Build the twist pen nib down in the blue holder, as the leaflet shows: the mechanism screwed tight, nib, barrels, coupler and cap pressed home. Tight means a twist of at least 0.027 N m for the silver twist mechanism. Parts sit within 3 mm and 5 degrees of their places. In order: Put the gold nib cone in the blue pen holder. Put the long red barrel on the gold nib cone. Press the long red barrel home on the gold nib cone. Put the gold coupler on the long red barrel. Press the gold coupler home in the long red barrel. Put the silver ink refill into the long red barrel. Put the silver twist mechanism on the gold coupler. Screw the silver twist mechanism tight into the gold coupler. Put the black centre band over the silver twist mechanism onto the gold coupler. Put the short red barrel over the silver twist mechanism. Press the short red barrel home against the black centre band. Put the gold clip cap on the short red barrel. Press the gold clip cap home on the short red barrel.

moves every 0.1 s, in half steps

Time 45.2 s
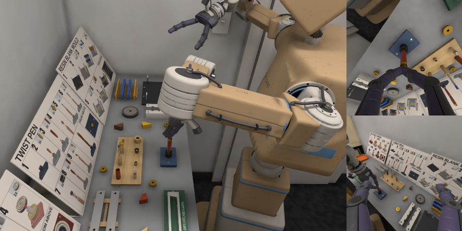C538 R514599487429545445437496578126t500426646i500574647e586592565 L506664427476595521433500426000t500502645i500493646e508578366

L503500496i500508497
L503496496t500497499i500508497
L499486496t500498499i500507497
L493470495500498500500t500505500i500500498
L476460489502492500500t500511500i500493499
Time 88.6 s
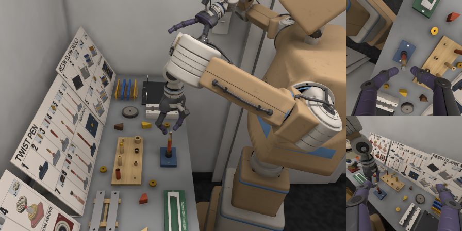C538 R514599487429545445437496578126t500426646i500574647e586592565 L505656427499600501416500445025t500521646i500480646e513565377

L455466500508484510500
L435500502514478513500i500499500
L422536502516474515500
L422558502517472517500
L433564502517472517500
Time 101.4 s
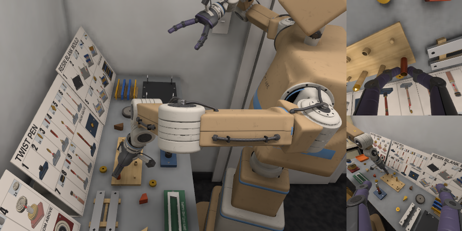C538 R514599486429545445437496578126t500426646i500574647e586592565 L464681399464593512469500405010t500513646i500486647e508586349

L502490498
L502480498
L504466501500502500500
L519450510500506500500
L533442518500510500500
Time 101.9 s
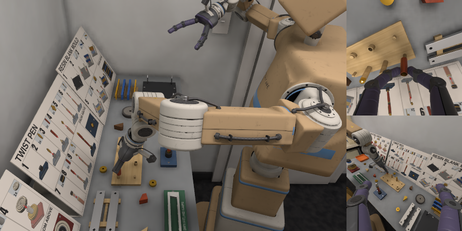C538 R514599486430545445437496578126t500426646i500574647e586592565 L465675400465593513467500406010t500513646i500486647e509582348

L549436529500514500500
L562436538500518500500e506454509
L568438541500520500500e507452516
L571438544500522500500
L573444544498522498500
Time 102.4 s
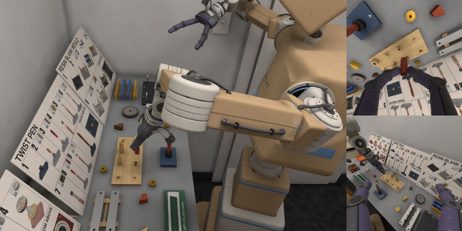C538 R514599486430545445437496578126t500426646i500574647e587592565 L481658410466592518452500412010t500513646i500486647e511570349

L573446546498520498500
L570452541500518498500
L566456539500518498500
L561462536500516498500
L553470532500514500500
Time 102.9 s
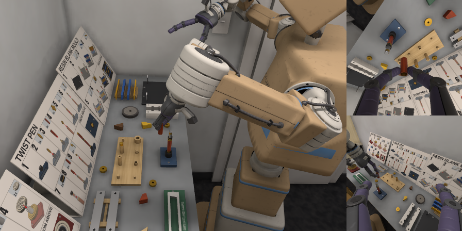C538 R514599486430545445437496578126t500426646i500574647e587592565 L499646422470593523438500422010t500513646i500486647e513561356

L544482526500512500500
L537492521500508498500
L523504510500504498500
L510510502e499502508
L504510499
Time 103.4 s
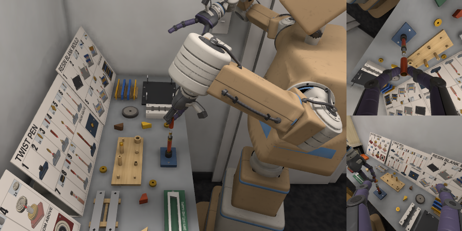C538 R514599487429545445437496578126t500426646i500574647e586592565 L506646427472593525433500426010t500513646i500486647e514559362

L502506498
hold
hold
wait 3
L501498496
hold
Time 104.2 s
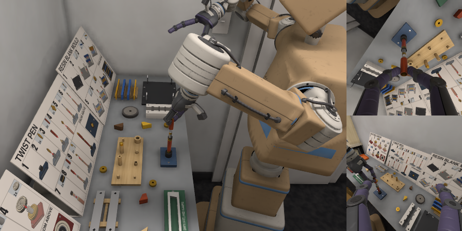C538 R514599487429545445437496578126t500426646i500574647e587592565 L506647427472593525433500426010t500513646i500486647e514559362

hold
hold
L501504496
L501510496
L503510496
L503508496
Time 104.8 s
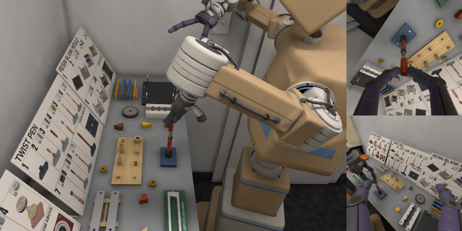C538 R514599487429545445437496578126t500426646i500574647e587592565 L506649426472593525433500426010t500513646i500486647e513561362

hold
L502502498
L502506498
L501508496
L501510496
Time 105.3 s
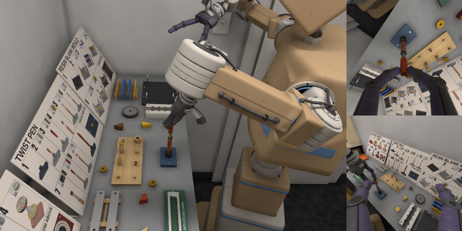C538 R514599487429545445437496578126t500426646i500574647e587592565 L506651426472593525433500426010t500513646i500486647e513562363

L503510496
L503510496
L503508496
L502506498
L502506498
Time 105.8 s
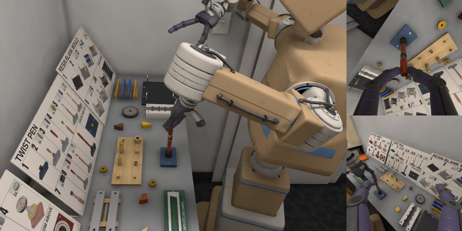C538 R514599487429545445437496578126t500426646i500574647e587592565 L506653426472593525433500426010t500513646i500486646e512564363

hold
hold
hold
Lt500497499i500504499
Lt500499500i500501500
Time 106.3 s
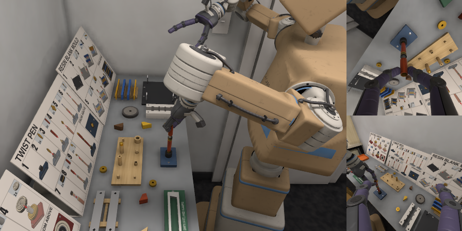C538 R514599487429545445437496578126t500426646i500574647e587592565 L506654426472593525433500426011t500513646i500486647e512564363

Lt500502500i500498500
Lt500505500i500496500
hold
Lt500503500
hold
Lt500501500
L501488496
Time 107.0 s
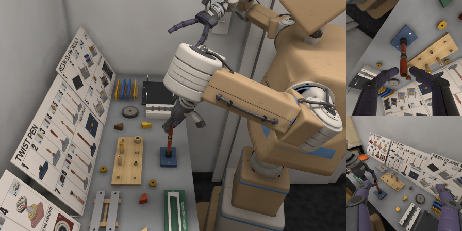C538 R514599487429545445437496578126t500426646i500574647e587592565 L506654426472593525433500426020t500519646i500482647e512565363

L499476496
L499468496
L499466496
L501474496
L501488496
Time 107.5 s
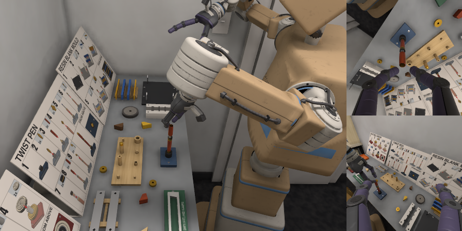C538 R514599487429545445437496578126t500426646i500574647e587592565 L506647426472593525433500426021t500519646i500482647e513560361

hold
hold
Lt500494500i500505500
hold
Lt500494500i500505500
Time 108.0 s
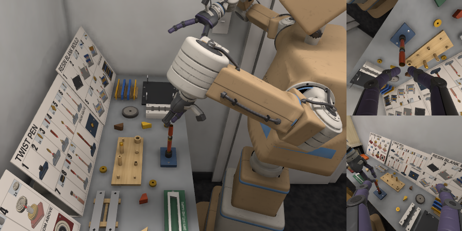C538 R514599487429545445437496578126t500426646i500574647e587592565 L506647426472593525433500426012t500514646i500486647e513560361

Lt500494500i500505500
Lt500494500i500505500
Lt500494500i500506500
Lt500495500i500506500
Lt500499499i500502499
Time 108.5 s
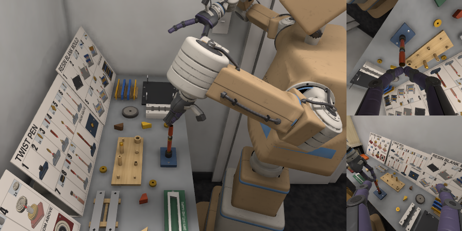C538 R514599487429545445437496578126t500426646i500574647e587592565 L506647426472593525433500426000t500506647i500492647e513560361

L502502498t500495498i500507497
L502510498t500492497i500511495
L502514498t500492497
L502512498
L503508496t500493497
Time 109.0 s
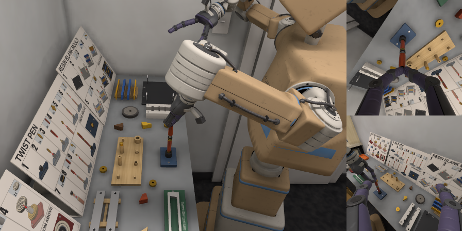C538 R514599487429545445437496578126t500426646i500574647e587592565 L506650426472593525433500426000t500505646i500493646e513562362

L503510496
L503514496
L503516496i500510496
L503516496
L503514496
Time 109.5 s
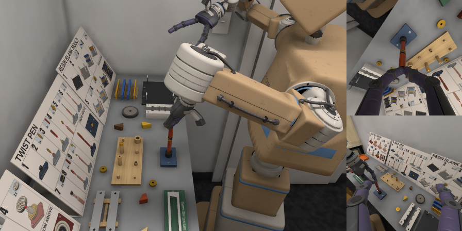C538 R514599487430545445437496578126t500426646i500574647e586592565 L506652426472592526433501426000t500505646i500493646e512564362

hold
L503508494
hold
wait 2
L501506494i500509497
L499504492t500494497
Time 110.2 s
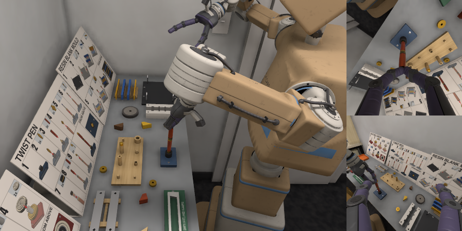C538 R514599487429545445437496578126t500426646i500574647e586592565 L506653426472592526433501426000t500505646i500493646e512564362

L499498492i500508497
L499494496t500495498i500508497
L490486498t500500499i500503498
L476482500t500509500i500494500e503490492
L449492501t500514500i500488500e500502490
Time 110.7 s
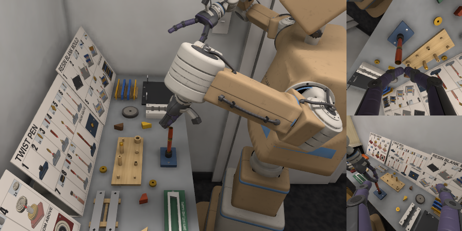C538 R514599487429545445437496578126t500426646i500574647e587592565 L501650426472593525433500426003t500510646i500491646e512563361

L426510503500502500500t500513500i500488500
L412526502i500492500
L402534504500502500500
L406538505500502500500
L414542504500502502500
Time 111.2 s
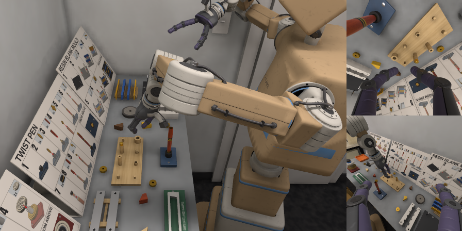C538 R514599487429545446437496578126t500426646i500574647e586592565 L477659428474593525432501427024t500521646i500481646e509572361

L424542502500502502500e493534529
L438538503
L453536502502502502500
L467534500
L482526499
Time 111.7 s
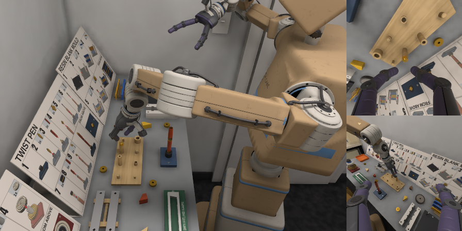C538 R514599487429545446437496578126t500426646i500574647e587592565 L463669429475593525431500428024t500521646i500480646e508580368

L494518499
L500510498
hold
hold
hold
L502508498
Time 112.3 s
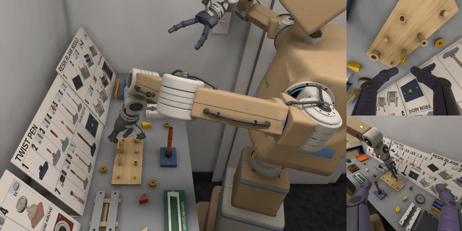C538 R514599487429545445437496578126t500426646i500574647e587592565 L462672429474593525431500428024t500521646i500480646e508583369

L502518498
L503524496
L503522496
L504518499
L504512499
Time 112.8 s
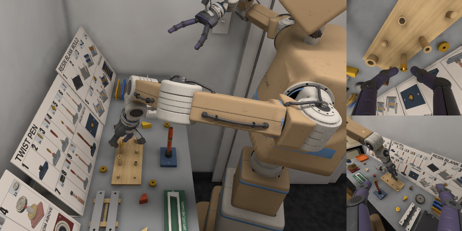C538 R514599487429545445437496578126t500426646i500574647e587592565 L462678429474593525431500428024t500521646i500480646e507587369

L503504496
hold
hold
Lt500495500i500504500
hold
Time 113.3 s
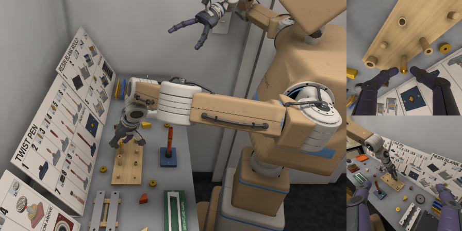C538 R514599487429545445437496578126t500426646i500574647e587592565 L462678429474593525431500428020t500518646i500482646e507587369

Lt500495500i500504500
Lt500495500i500504500
Lt500495500i500504500
Lt500495500i500504500
Lt500498499i500503499
L502498498t500497498i500507497
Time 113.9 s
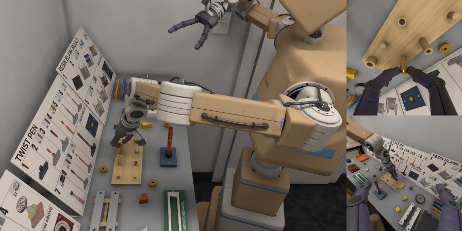C538 R514599487429545445437496578126t500426646i500574647e587592565 L462678429474593525431500428011t500513647i500485647e507587369

hold
Lt500495498i500508497
Lt500494498i500507498
hold
hold
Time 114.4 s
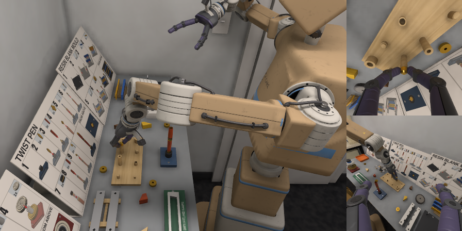C538 R514599487429545445437496578126t500426646i500574647e587592565 L462679429474593525431500428010t500513646i500486646e507587370

L502494498
L502488498
L503474496
L503456496
L513434496
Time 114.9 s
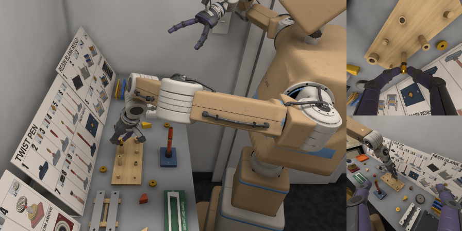C538 R514599487429545445437496578126t500426646i500574647e587592565 L462674429474593525431500428010t500513646i500486647e507584369

L525418496
L550416495e510440481
L570420493e513438476
L587426494498502498500e515444474
L591434492e516452481
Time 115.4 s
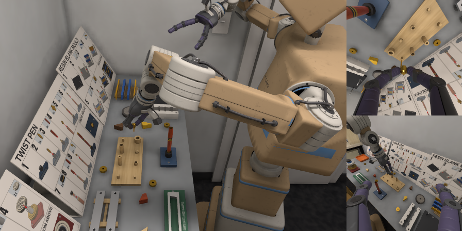C538 R514599486430545445437496578126t500426646i500574647e587592565 L477653428473593525430500428010t500512646i500486647e510569361

L593442493e517456485
L593448493500502498500e518456489
L585460493e515466497
L576468494
L564482495
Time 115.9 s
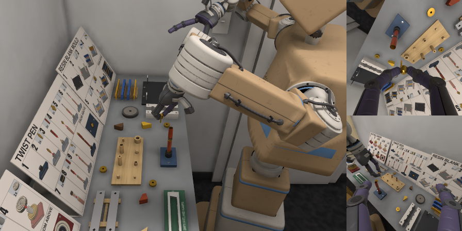C538 R514599486430545445437496578126t500426646i500574647e587592565 L499641427474593526430500429010t500512646i500486647e515558358

L550494495
L533504496
L516512499
L506514499
L503508496
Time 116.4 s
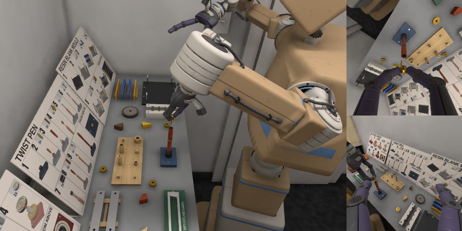C538 R514599487430545445437496578126t500426646i500574647e587592565 L506642427474593526430500429010t500512646i500486647e515558360

hold
hold
hold
L502504500
L500512500
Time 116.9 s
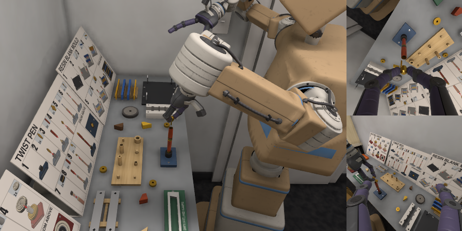C538 R514599487429545445437496578126t500426646i500574647e587592565 L506644427475593526430500429010t500512646i500486647e514558360

L500520498500502500500
L501524496
L501522496
L503520496
L503514496500500502500
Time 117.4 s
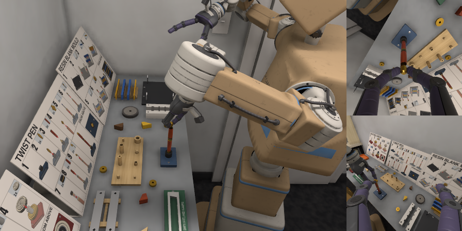C538 R514599487429545445437496578126t500426646i500574647e587592565 L506650427475593526429500430010t500512646i500486647e512563361

L503510496
L501504496
L501502496
L503502496
L502504498
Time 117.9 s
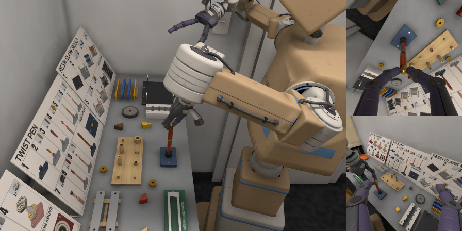C538 R514599487429545445437496578126t500426646i500574647e587592565 L506652427474593525429500430010t500512646i500486647e512564362

L502504498t500496499i500508497
L503502496
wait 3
Lt500498499i500504499
Lt500500499i500501500
Lt500502500i500498500
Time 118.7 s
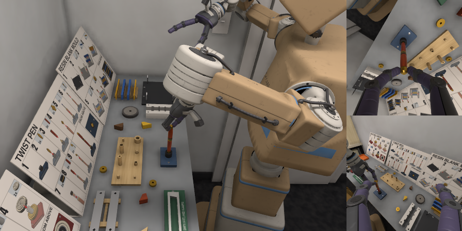C538 R514599487429545445437496578126t500426646i500574647e587592565 L506653426474593525429500430011t500514646i500486647e512565362

Lt500504500i500496500
Lt500504500i500496500
Lt500504500
Lt500502500i500499500
hold
L502490498
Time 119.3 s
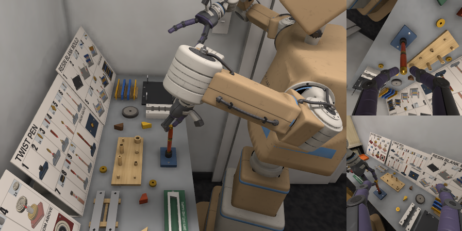C538 R514599487429545445437496578126t500426646i500574647e587592565 L506653426475593525429500430020t500519646i500482647e512565362

L502478498
L502470498
L502468498
L503476496
hold
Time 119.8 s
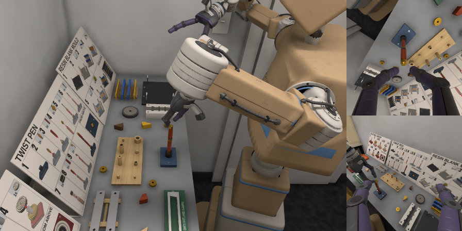C538 R514599487429545445437496578126t500426646i500574647e587592565 L506647426474593525429500430020t500519646i500482647e513561361

L502496498
Lt500495500i500505500
hold
Lt500495500i500505500
Lt500495500i500506500
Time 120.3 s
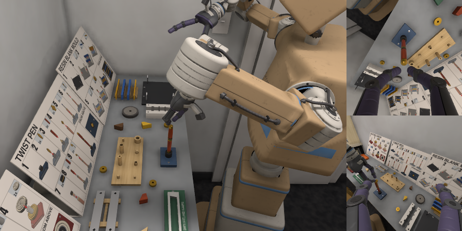C538 R514599487429545445437496578126t500426646i500574647e587592565 L506646427474593525429500430010t500513646i500487647e513561361

Lt500495500i500506500
Lt500495500i500506500
Lt500495500i500506500
Lt500498499i500503499
Lt500495498i500508497
L503506496t500492497i500511495e500502502
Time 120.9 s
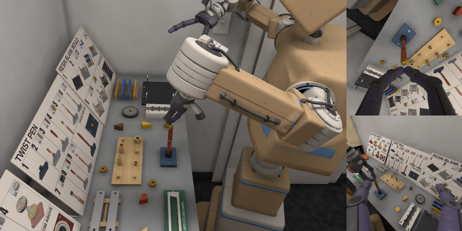C538 R514599487429545445437496578126t500426646i500574647e587592565 L506646427474593525429500430000t500507646i500494647e513561361

L502514498i500511495e497506504
L502514498
L500510498
L503508496t500495497i500509496
L503510496
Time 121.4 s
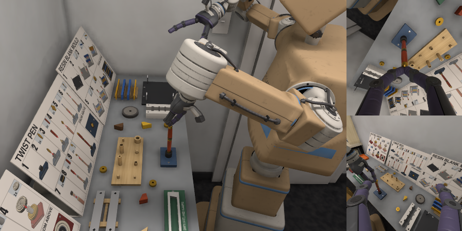C538 R514599487429545445437496578126t500426646i500574647e587592565 L506649427474593526429500430000t500506646i500494646e513562362

hold
L501508496t500494498
hold
hold
L505508497
L504506499t500495498i500508497
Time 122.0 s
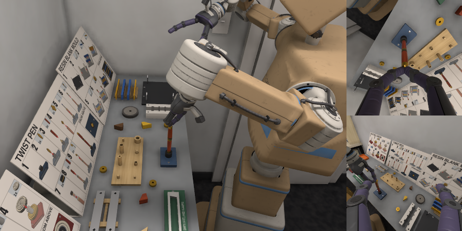C538 R514599487429545445437496578126t500426646i500574647e586592565 L507649427474593526429500430000t500507646i500494646e513562362

L504500499i500506498
L503496496t500496499
L503496496t500500499i500502498
Lt500507500i500494500
Lt500511500i500488500
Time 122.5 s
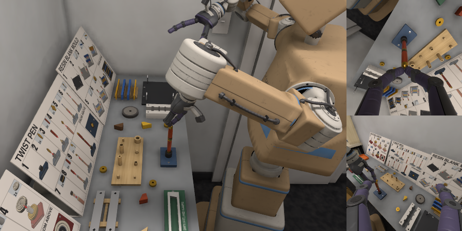C538 R514599487429545445437496578126t500426646i500574647e587592565 L507649427475593525429500430003t500511646i500491646e513562362

Lt500510501
Lt500506500
hold
hold
hold
L501506496
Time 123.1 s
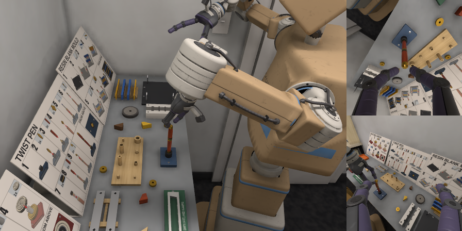C538 R514599487429545445437496578126t500426646i500574647e587592565 L507649427474593525429500430020t500519646i500482647e513562362

L499516496
L499518496
L501516496
hold
L502500498
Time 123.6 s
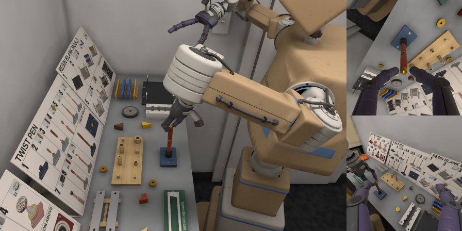C538 R514599487429545445437496578126t500426646i500574647e587592565 L506653427474593525429500430020t500519646i500482647e512565362

hold
Lt500495500i500505500
hold
Lt500495500i500505500
Lt500495500i500505500
Lt500499500i500503499
Lt500499499i500504498
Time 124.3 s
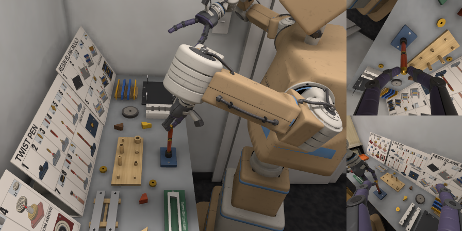C538 R514599487429545445437496578126t500426646i500574647e587592565 L506653427474593525429500430011t500514646i500486647e512565362

hold
L501496496i500503499
L501492496
L502490498
hold
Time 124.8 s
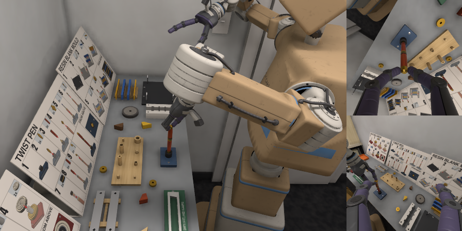C538 R514599487429545445437496578126t500426646i500574647e587592565 L506652427474593525429500430011t500514646i500486647e512564362

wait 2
Li500502500
Lt500500501i500500501
L501498496t500502500i500498500
Lt500505500i500496500
Li500495499
hold
